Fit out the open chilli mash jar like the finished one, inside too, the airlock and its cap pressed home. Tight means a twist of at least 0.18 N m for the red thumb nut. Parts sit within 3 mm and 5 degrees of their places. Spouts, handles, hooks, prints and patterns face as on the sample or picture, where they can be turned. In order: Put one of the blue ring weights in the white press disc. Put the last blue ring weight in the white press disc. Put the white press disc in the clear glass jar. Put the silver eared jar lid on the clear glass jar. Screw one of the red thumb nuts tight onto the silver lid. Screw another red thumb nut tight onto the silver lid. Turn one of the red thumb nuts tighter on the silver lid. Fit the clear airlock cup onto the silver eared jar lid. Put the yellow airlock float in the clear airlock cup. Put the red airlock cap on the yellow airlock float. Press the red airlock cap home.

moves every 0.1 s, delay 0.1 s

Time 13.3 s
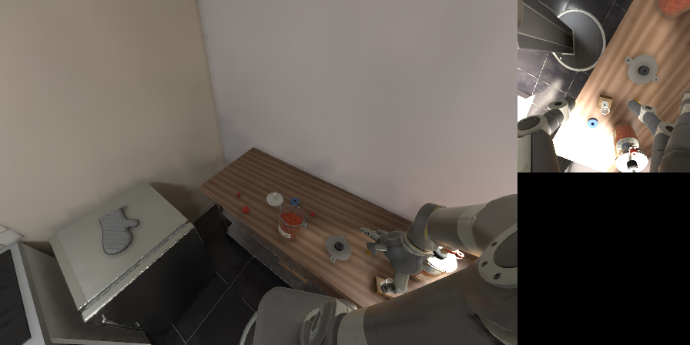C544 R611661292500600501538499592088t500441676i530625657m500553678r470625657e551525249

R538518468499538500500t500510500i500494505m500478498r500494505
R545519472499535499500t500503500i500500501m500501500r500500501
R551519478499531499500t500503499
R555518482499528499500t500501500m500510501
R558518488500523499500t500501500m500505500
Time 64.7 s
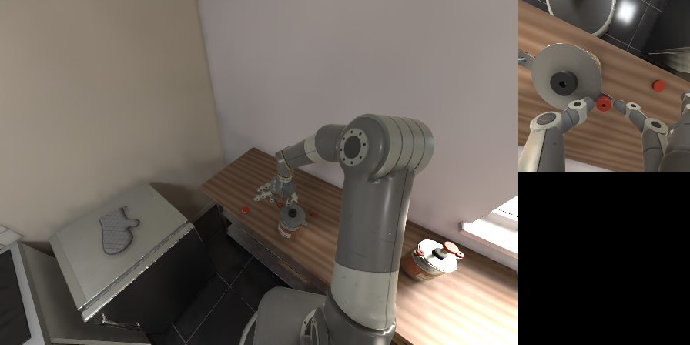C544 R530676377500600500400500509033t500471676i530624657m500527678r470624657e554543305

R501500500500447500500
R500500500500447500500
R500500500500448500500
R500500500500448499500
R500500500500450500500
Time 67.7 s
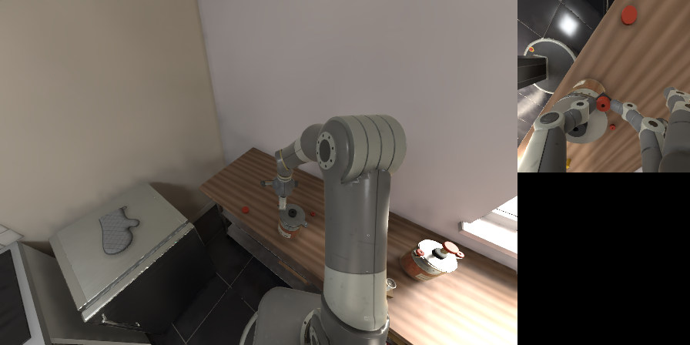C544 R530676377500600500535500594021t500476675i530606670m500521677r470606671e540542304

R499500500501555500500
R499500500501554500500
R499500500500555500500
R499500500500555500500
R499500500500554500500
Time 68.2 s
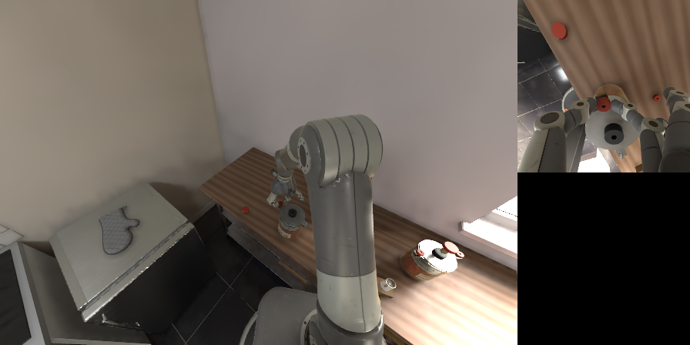C544 R530676377500600500597500525022t500476675i530606670m500521678r470606671e532542303

R500500499500554500500i500499501
R500500499500555500500
R499501499500555500500
R499501500500555500500
R499500500500555500500
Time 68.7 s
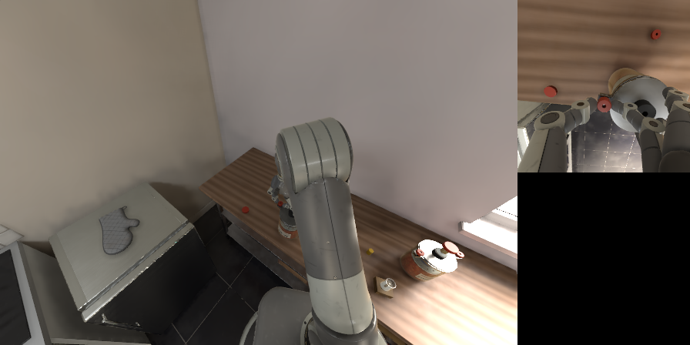C544 R530677377500600500560500420021t500477675i530605671m500522678r470606671e522544302

R499500500500556500500m500494499
R499500500500551500500
R500500500500540500500m500494498
R500501500500526500500
R500500500500511500500
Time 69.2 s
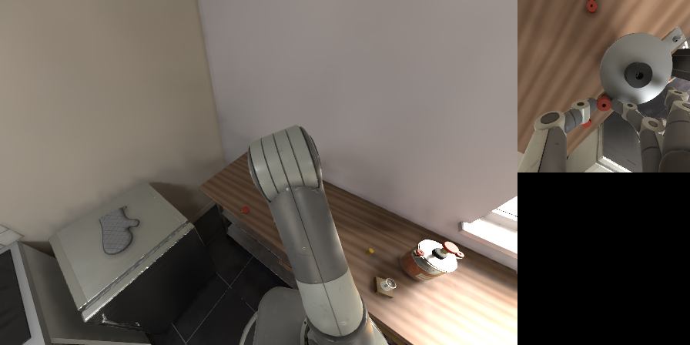C544 R530677377500600500489500401021t500477675i530605671m500521678r470606671e513547301

hold
hold
R500500501500497500500t500501500m500496499
R500500501500493500500m500499500
R500500500500480500500t500499500m500501500
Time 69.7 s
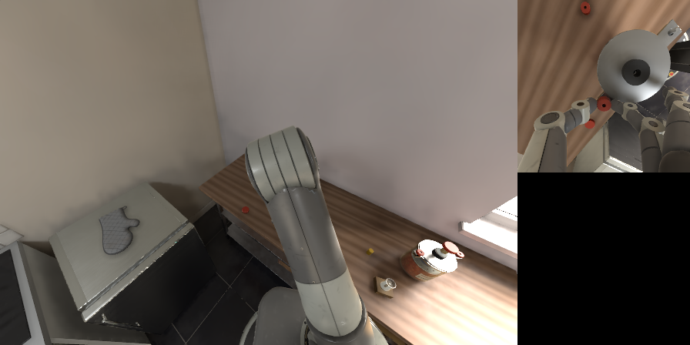C544 R530677377500600500494500400022t500477675i530605671m500522678r470606671e513547301

R500500500500466500500t500498500m500502500
R501499500500455499500t500496500m500503500
R500499500500448500500m500503500
R500500500500445500500i500504498r500503498
R501500500500444500500t500498500i500511493m500502500r500511493
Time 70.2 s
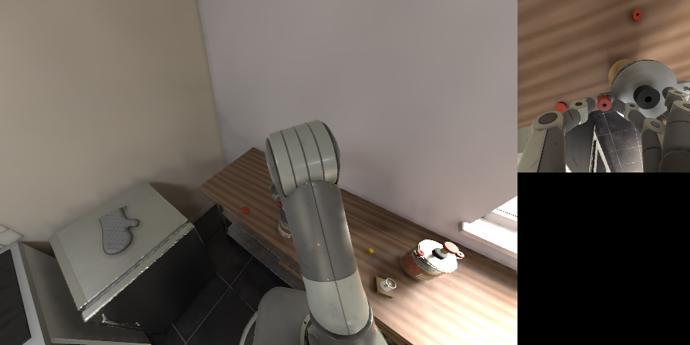C544 R530677377500600500580500440030t500473675i530608670m500526678r470607670e522544302

R500500500500444500500t500498500i500514490r500513491
R500499500500444500500i500512490r500513491
R500500499500445500500i500509493r500509493
R500500500500445501500i500506495
R500500500499445501500r500502498
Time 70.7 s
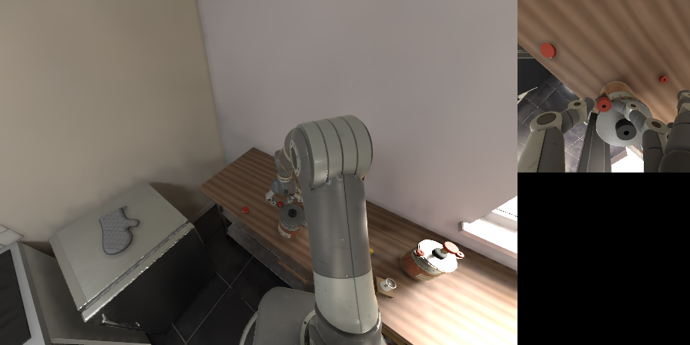C544 R530676377500600500590500543032t500471675i530624658m500527678r470624658e532542303

R500500500500445500500r500501499
R500500500500446500500i500503497
R500499499500447500500
R501500500500447500500
R501500500500447500500
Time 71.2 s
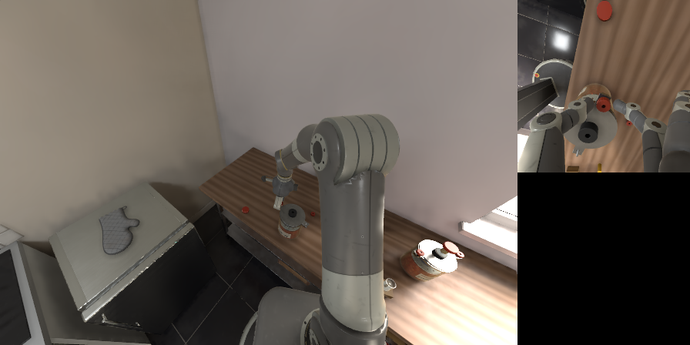C544 R530676377500600500508500600032t500471675i530622659m500527678r470624657e541541304

R500500500500447500500
R500500500500448500500
R500500500500448500500
R500500500500447500500
R501500500499447500500
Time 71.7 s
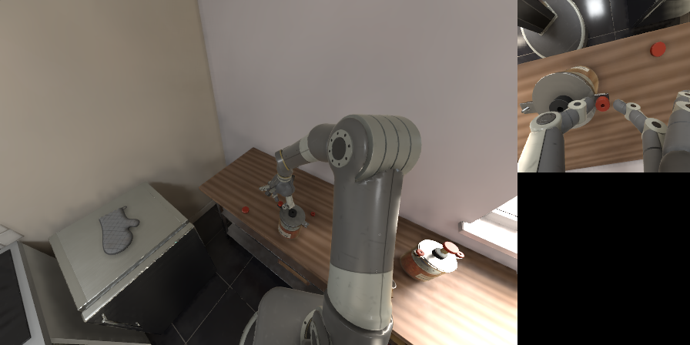C544 R530676377500600500425500566032t500471675i530622659m500527678r470624657e549542305

R501500500499447500500
R500500500500447500500
R500500500500447500500
R500500500500448500500
R500500500500448500500
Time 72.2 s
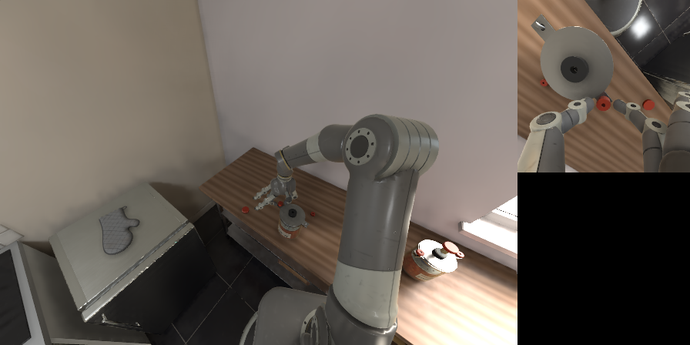C544 R530676377500600500409500459032t500471675i530622659m500527678r470624657e557544306

R500500500500447500500
R500500500500447500500
R500500500500450500500
R500500500500460500500
R500500500500472500500
